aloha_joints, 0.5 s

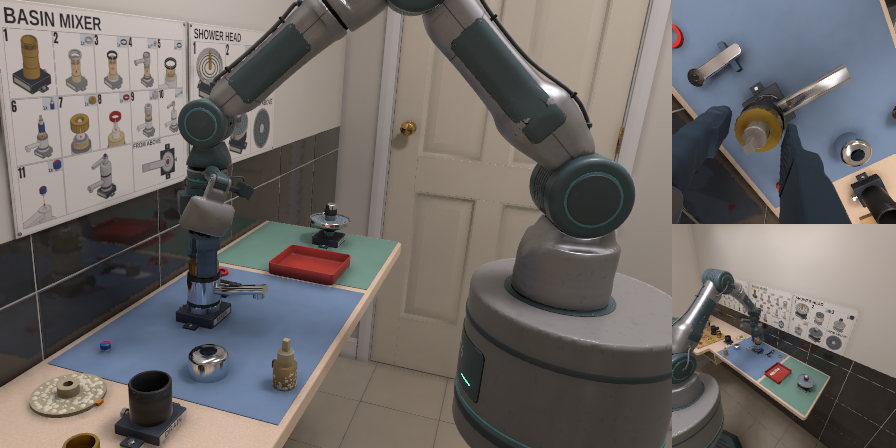R joints 2 39 95 0 46 -28, 620 -21 106, 1 0 -100, -44 90 -1, 60. Torso joints 169. Base. Camera 396 845 472, 1 -95 -30, -100 -3 7
[0.036, 0.675, 1.653, 0.000, 0.798, -0.493, 0.67, 0.169, 0.000, 0.000, 0.000]

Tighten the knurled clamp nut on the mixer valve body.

[0.085, 0.649, 1.706, 0.002, 0.777, -1.687, 0.67, 0.169, 0.000, 0.000, 0.000]
